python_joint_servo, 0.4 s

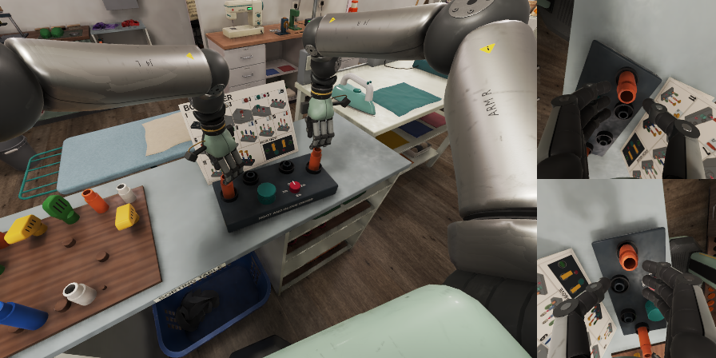R joints 121 29 -139 66 -74 38 -58, 632 -367 1050, -5 -1 -100, -100 5 5, 46, tips 0 -33 145, 23 31 146, 0 31 146, -23 30 146. L joints 116 -8 -124 66 -64 38 14, 599 -53 1033, 1 -2 -100, 87 49 0, 46, tips 0 33 145, 23 -30 147, 0 -31 146, -23 -30 147. Torso joints 751. Base. Camera 132 -29 1477, 64 -22 -73, -33 -94 0
right.servo_j([2.105, 0.514, -2.430, 1.155, -1.290, 0.663, -1.011])
right.gripper.move(0.046)
right.move_thumb(0.000, -0.033, 0.145)
right.move_index(0.023, 0.031, 0.146)
right.move_middle(0.000, 0.031, 0.146)
right.move_ring(-0.023, 0.030, 0.146)
left.servo_j([2.028, -0.135, -2.157, 1.156, -1.119, 0.663, 0.253])
left.gripper.move(0.046)
left.move_thumb(0.000, 0.033, 0.145)
left.move_index(0.023, -0.030, 0.147)
left.move_middle(0.000, -0.031, 0.146)
left.move_ring(-0.023, -0.030, 0.147)
torso.move(0.751)
base.move(0.000, 0.000, 0.000)

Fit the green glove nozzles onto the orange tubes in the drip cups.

right.servo_j([2.092, 0.438, -2.442, 1.156, -1.217, 0.679, -1.199])
right.move_index(0.023, 0.030, 0.147)
right.move_ring(-0.023, 0.031, 0.146)
left.servo_j([2.082, -0.161, -2.236, 1.174, -1.032, 0.740, 0.011])
left.move_middle(0.000, -0.032, 0.146)
left.move_ring(-0.023, -0.030, 0.146)
